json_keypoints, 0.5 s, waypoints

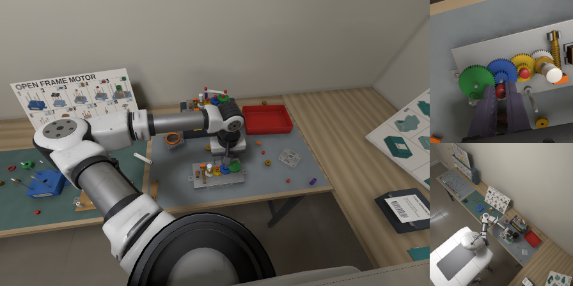R 588 -105 100, 0 0 -100, 2 100 0, 12. Base. Head -9 52. Camera 244 -11 663, 61 -9 -79, -15 -99 0
{"arm": {"points": [588.4, -105.0, 219.8, 588.1, -121.0, 99.8, 588.7, -89.2, 99.7]}, "base": [0.0, 0.0, 0.000], "head": [-0.150, 0.909]}

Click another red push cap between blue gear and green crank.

{"arm": {"points": [584.4, -104.3, 197.8, 584.3, -114.5, 77.8, 584.6, -94.5, 77.7]}, "base": [0.6, -0.3, 0.000], "head": [-0.164, 0.909]}
